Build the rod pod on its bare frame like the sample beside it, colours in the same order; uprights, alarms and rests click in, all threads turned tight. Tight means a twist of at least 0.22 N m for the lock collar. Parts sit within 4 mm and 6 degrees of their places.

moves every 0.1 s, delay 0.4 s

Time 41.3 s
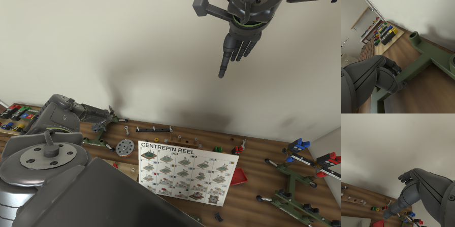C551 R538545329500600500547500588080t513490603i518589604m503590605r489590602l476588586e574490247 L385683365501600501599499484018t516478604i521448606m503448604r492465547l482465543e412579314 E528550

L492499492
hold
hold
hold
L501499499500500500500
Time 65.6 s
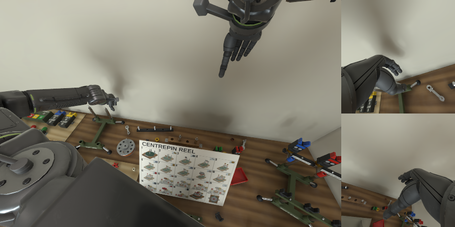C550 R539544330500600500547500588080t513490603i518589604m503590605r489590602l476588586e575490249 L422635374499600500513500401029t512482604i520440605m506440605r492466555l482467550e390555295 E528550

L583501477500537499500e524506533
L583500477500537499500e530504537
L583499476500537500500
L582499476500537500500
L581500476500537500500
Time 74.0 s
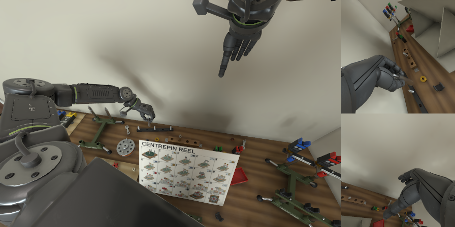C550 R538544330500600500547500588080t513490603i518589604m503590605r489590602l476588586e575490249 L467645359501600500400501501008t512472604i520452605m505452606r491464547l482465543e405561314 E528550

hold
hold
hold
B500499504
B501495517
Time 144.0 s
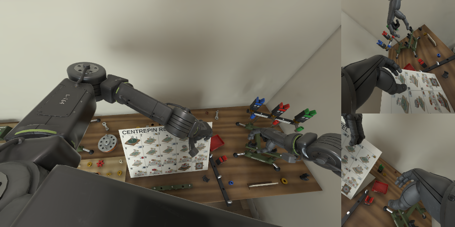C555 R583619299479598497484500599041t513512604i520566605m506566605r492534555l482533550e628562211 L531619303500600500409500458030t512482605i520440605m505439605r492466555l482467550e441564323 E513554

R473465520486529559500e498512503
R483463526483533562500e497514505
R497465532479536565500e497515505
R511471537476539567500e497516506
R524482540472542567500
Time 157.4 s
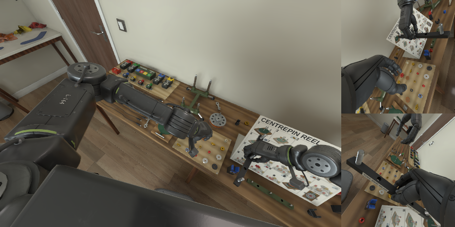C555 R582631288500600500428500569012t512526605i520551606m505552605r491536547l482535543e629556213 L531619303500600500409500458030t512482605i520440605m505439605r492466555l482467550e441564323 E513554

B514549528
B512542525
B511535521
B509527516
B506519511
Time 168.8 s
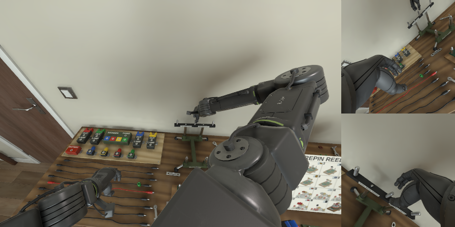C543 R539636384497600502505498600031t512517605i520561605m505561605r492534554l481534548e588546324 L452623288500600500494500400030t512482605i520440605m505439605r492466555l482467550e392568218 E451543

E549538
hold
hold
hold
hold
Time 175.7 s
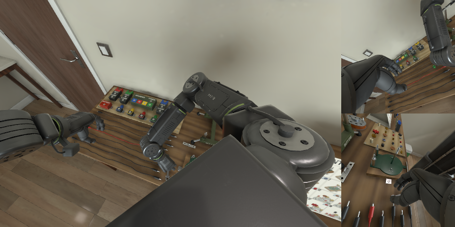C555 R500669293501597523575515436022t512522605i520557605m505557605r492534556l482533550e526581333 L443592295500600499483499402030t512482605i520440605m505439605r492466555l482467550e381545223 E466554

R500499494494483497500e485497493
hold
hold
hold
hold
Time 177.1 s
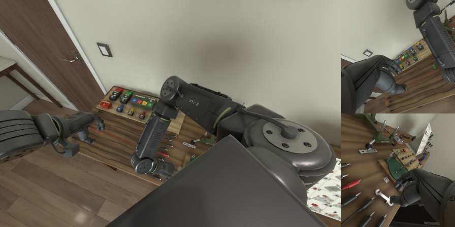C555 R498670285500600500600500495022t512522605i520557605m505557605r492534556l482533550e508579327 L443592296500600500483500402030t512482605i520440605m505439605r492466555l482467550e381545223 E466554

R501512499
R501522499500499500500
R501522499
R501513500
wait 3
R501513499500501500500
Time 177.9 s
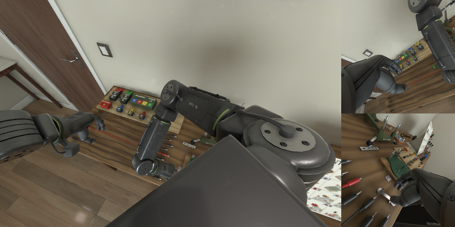C555 R498675285500600500600500495022t512522605i520557605m505557605r492534556l482533550e508583326 L443592296500600500483500402030t512482605i520440605m505439605r492466555l482467550e381545223 E466554

R501525499
R501531499
R501526499500501501500
R501516500
R501508500
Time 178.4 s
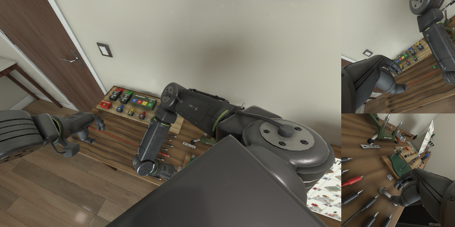C555 R498678285500600500600500495022t512522605i520557605m505557605r492534556l482533550e508584325 L443592296500600500483500402030t512482605i520440605m505439605r492466555l482467550e381545223 E466554

hold
hold
hold
Rt500504500i500497500m500497500
Rt500506500i500495500m500495500
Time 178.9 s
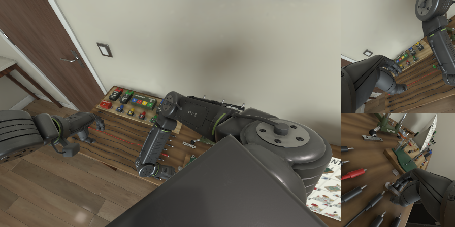C555 R498687285500600500600500494022t512522605i520557605m505557605r492534556l482533550e509590321 L443592296500600500483500402030t512482605i520440605m505439605r492466555l482467550e381545224 E466554

Rt500506500i500495500m500495500
Rt500505500i500495500m500495500
Rt500505500i500495500m500495500
Rt500505500i500495500m500495500
Rt500502500i500497500m500499500
Rt501508497i499497499m500497498r500500499l501500499
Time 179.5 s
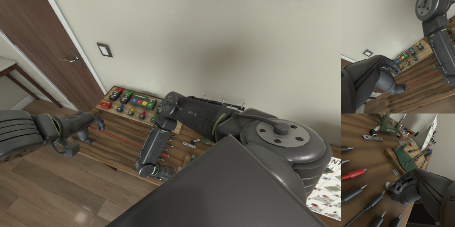C555 R498687285500600500600500494011t513528605i520552605m505552605r492534556l482533550e509590321 L443592296500600500483500402030t512482605i520440605m505439605r492466555l482467550e381545223 E466554

Rt501515494i499494497m499494496r500500497l501500498
Rt502520492i498492496m499491495
Rt502518493l501500498
Rt502518493i498491497m500491496r500500498l500500498
Rr500500498
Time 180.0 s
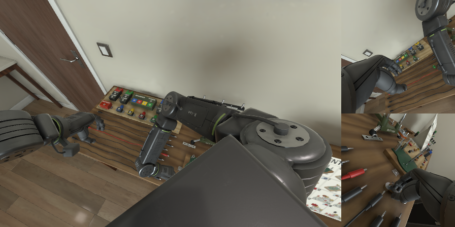C555 R498687285500600500600500494006t513530605i520549606m506549606r492534555l482533550e509590321 L443592296500600500483500402030t512482605i520440605m505439605r492466555l482467550e381545224 E466554

Rr500500498l500500498
hold
Rr500500498l500501498
hold
R499496497500502501500
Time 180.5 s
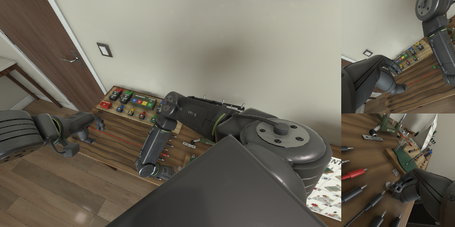C555 R498687285500600500600500494005t513531604i519549605m506549605r492534552l482533547e509590321 L443592296500600500483500402030t512482605i520440605m505439605r492466555l482467550e381545223 E466554

R496490492498506501500r500501498l500501498
R490486482496515503500e503495506
R483486470492525504500e509501505
R477487464490534504500e521511504
R474488464488539504500r500501499e528516503
R474488471488541503500e530515504
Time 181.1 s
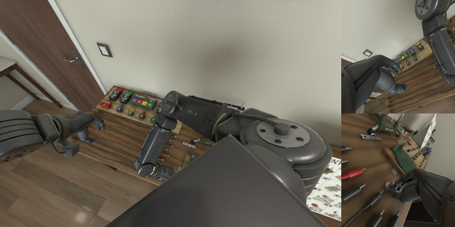C555 R497685284499600499600501490005t513531605i519549605m506549605r492534548l482534544e509590321 L443592296500600500483500402030t512482605i520440605m505439605r492466555l482467550e381545223 E466554

R475487480488542502500e529511505
R477487490488543500500e531507507
R480487500489543498500
R484488510490543496500
R488489519490543495500
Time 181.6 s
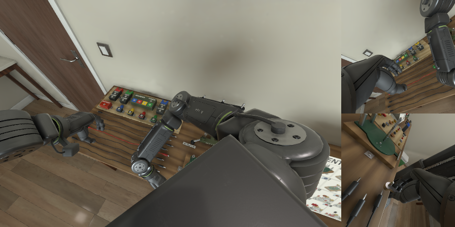C555 R487680270491599488583501445005t513531605i519549605m506549605r492535547l482535543e516593323 L443592296500600500483500402030t512482605i520440605m505439605r492466555l482467550e381545224 E466554

R493490528491543494500
R499491536492543493500e545495509
R506492543493543492500e547492509
R512493549493542491500e550489508
R519494555494542490500e553488505
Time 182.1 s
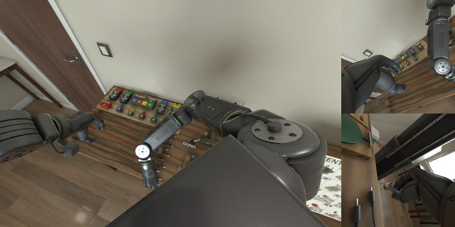C555 R479675272485597481536487408005t513531605i519549605m506549605r492535547l482535543e529595326 L443592296500600500483500402030t512482605i520440605m505439605r492466555l482467550e381545223 E466554

R527494560494542490500e555484502
R535493564495542489500e557480500
R542491567496541489500e556476498
R548489568498540489500e555474495
R551486567499538490500e552471493
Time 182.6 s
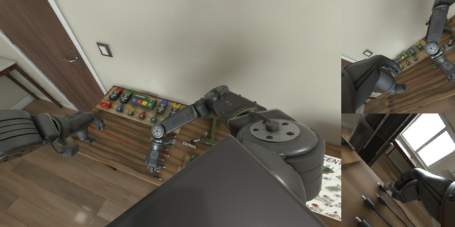C555 R483671291486597480475477406005t513531605i519549605m506549605r492535547l482535543e549592330 L443592295500600500483500402030t512482605i520440605m505439605r492466555l482467550e381544223 E466554

R554483565499536490500e549470490
R555479562500534491500e545468489
R556476560501532491500e542466487
R556471558502530492500e538466486
R556467556502529493500e535466484
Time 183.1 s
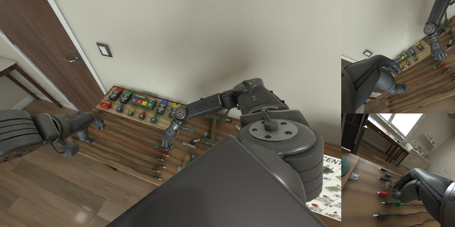C555 R500667319490598483425481437005t513531605i519549605m506549605r492535547l482535543e572582328 L443592295500600500483500402030t512482605i520440605m505439605r492466555l482467550e381545223 E466554

R555462554503528494500
R553457552504526494500
R550452551505525495500
R547449548506524495500
R543446546507523496500
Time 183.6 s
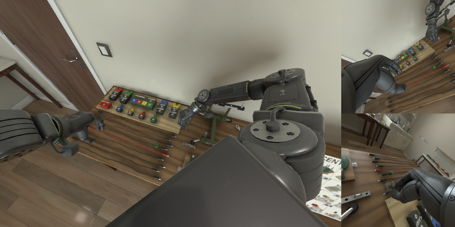C555 R523656344494599487403491476005t513531605i519549605m506549605r492535547l482535543e590568323 L443592296500600499483499402030t512482605i520440605m505439605r492466555l482467550e381545223 E466554

R536454539506519497500
R527469530505515498500
R517485519503509499500
hold
R503498503501502500500
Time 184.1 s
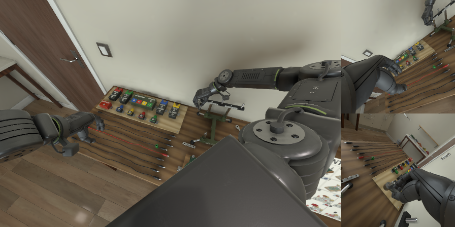C555 R543637365498600496401498511005t513531605i519549605m506549605r492535547l482535543e601556315 L442592296500600499483499402030t512482605i520440605m505439605r492466555l482467550e381545223 E466554

hold
hold
hold
hold
hold
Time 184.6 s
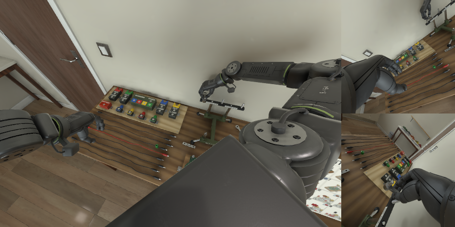C555 R549631372499600500402499522005t513531605i519549605m506549605r492535547l482535543e603553312 L442592296500600499483499402030t512482605i520440605m505439605r492466555l482467550e381545223 E466554

R498499498
hold
hold
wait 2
R500500498
R501502498500501500500
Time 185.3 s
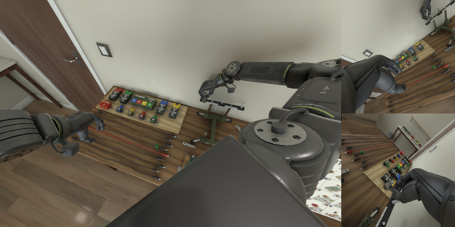C555 R549631372499600500402499522005t513531605i519549605m506549605r492535547l482535543e603553312 L442592296500600499483499402030t512482605i520440605m505439605r492466555l482467550e381545223 E466554

R501504499
R501504499499501501500
R500505499499501501500
R500505499
R500506499
R500506498
R500507498
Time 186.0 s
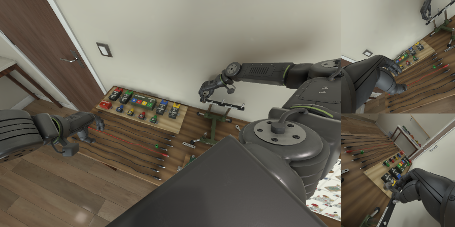C555 R549633372498600500403499523005t513531605i519549605m506549605r492535547l482535543e603553312 L442592296500600499483499402030t512482605i520440605m505439605r492466555l482467550e381545223 E466554

R500507498
R500507498
R499507498
R499506498
R500506498
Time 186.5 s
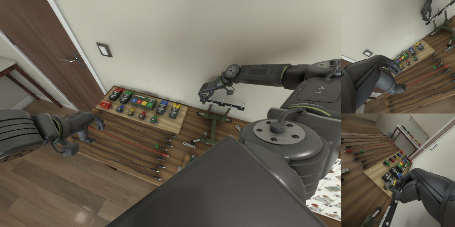C555 R549635372498600499403498523005t513531605i519549605m506549605r492535547l482535543e602554313 L442592296500600499483499402030t512482605i520440605m505439605r492466555l482467550e381545223 E466554

R500506498
R500506498
R500506499
R500505499
R500505499
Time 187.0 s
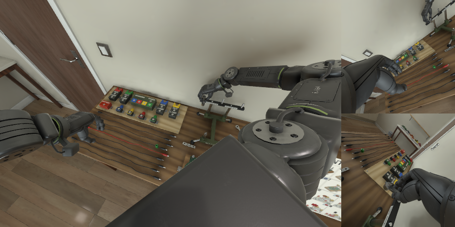C555 R549639372498600499403498523005t513531605i519549605m506549605r492535547l482535543e602555314 L442592296500600499483499402030t512482605i520440605m505439605r492466555l482467550e381545223 E466554

R499505498
R500504498
hold
R500501499
hold
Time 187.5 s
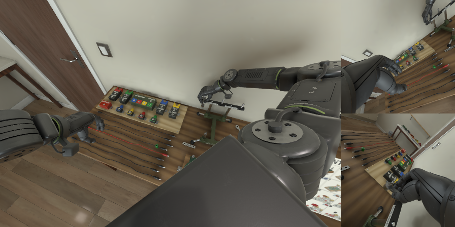C555 R549641372498600499403498523005t513531605i519549605m506549605r492535547l482535543e601557315 L442592296500600499483499402030t512482605i520440605m505439605r492466555l482467550e381545223 E466554

hold
hold
Rt502514495i499493497m499494497r500501500
Rt500505498i500498499m500498499
Rt500499500i500501500m500501500r500499500
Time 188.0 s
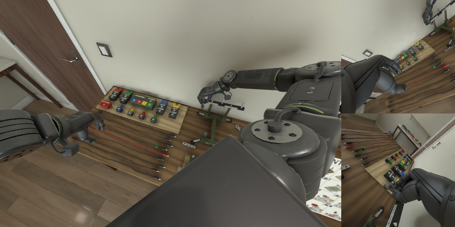C555 R549643372498600499403498523005t513531605i519549605m506549605r492535547l482535543e600557315 L442592296500600499483499402030t512482605i520440605m505439605r492466555l482467550e381545223 E466554

R500497498t500499500i500501500m500501500r500499500
R500491498t500498500i500502500m500502500
R500484499t500498500i500502500m500502500
R500476499t500494500i500505500m500505500r500500501l500500501
R500471499t500494500i500506500m500505500r500498502l501498502
R500477498i500504500r500499505l500498504
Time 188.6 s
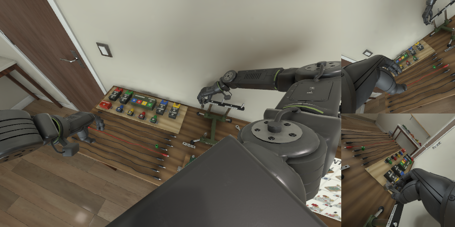C555 R549643372498600499403498523008t513529605i520550605m506550605r492535547l482535543e600557315 L442592296500600499483499402030t512482605i520440605m505439605r492466555l482467550e381545223 E466554

Rr500499503l500499503
Rr500500502
Rr499501503l500500501
R500499499l500500501
Rr500501503l500500501
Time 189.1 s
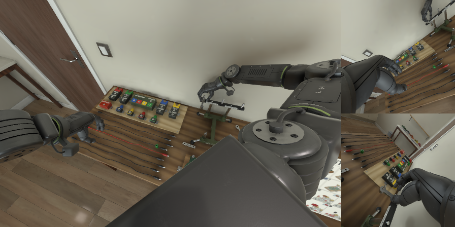C555 R549634372498600499403498523020t512523605i520556605m506556605r492533550l482533545e603554313 L442592296500600499483499402030t512482605i520440605m505439605r492466555l482467550e381545223 E466554

R492493495500501500500t500496500i500504500m499504500r500500502l501500501
R479484488500504500500l501500501
R466476481500506500500l500500501
R459471477500507500500l500500502
R464474480500506500500
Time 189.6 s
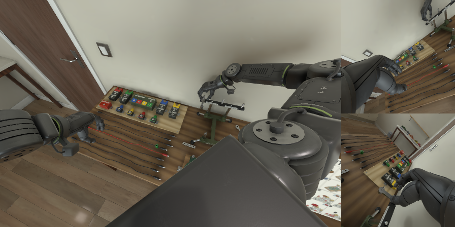C555 R549633372498600499403498523021t512522605i520556605m506556605r491534554l482533548e603554312 L442592296500600499483499402030t512482605i520440605m505439605r492466555l482467550e381545223 E466554

R477482487
R489492493
hold
hold
hold
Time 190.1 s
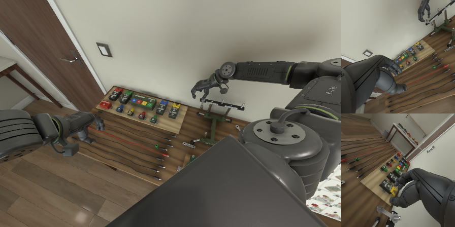C555 R538625366498600499405499530029t512518605i520560605m505560605r491534555l482533550e605551310 L442592296500600499483499402030t512482605i520440605m505439605r492466555l482467550e381545223 E466554

hold
B499500496
B498501489
B496501480
B495502471
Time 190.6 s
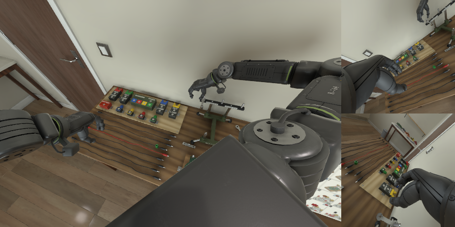C555 R535623365498600499405498532029t512518605i520560605m505560605r491534555l482533550e605551310 L442592296500600499483499402030t512482605i520440605m505439605r492466555l482467550e381545223 E466554

B494502463
B492503456
B491503449
B490504442
B489504435
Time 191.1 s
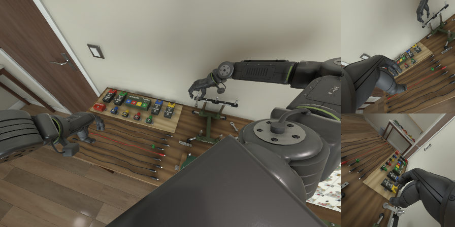C555 R535623365498600499405499532029t512518605i520560605m505560605r491534555l482533550e604551311 L443592295500600499483499402030t512482605i520440605m505439605r492466555l482467550e381545222 E466554

B487504430
B486505425
B486505421
B486506418
B485506415
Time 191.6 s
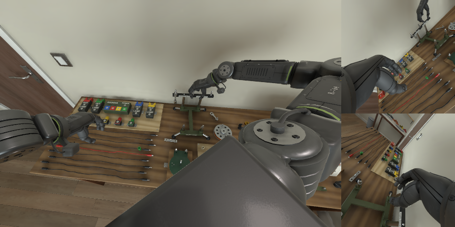C555 R535623365498600499405499532029t512518605i520560605m505560605r491534555l482533550e603551313 L443592295500600499483499402030t512482605i520440605m505439605r492466555l482467550e381545220 E466554

B485506413
B485506413
B485506413
B485506414
B485505415
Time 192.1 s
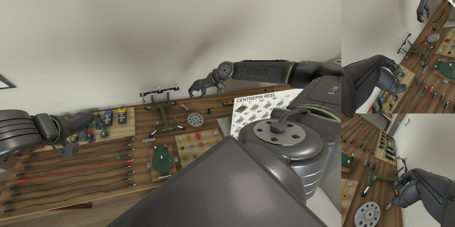C555 R535623365498600499405498532029t512518605i520560605m505560605r491534555l482533550e602551314 L442592295500600499483499402030t512482605i520440605m505439605r492466555l482467550e380545220 E466554

B485505418
B486505421
B487505426
B488505430
B489504436
